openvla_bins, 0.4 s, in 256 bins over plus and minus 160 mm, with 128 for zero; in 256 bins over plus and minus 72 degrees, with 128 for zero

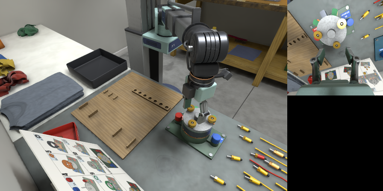R 164 54 545, 6 73 68, 43 60 -68, 62. Camera 581, -6 -73 -68

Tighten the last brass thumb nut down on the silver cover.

126 91 121 128 128 128 185
